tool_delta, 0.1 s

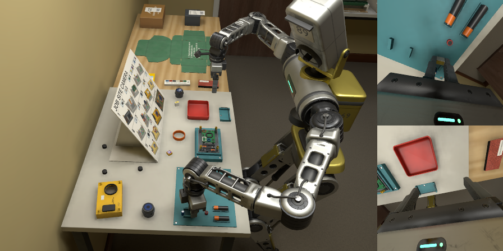R 146 818 1214, -1 100 0, 2 0 100, 110. L 49 921 600, 0 100 0, 26 0 -97, 19. Base. Camera 942, 3 67 74, 100 -4 0

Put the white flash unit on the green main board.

L500500496500500500481 B500500500
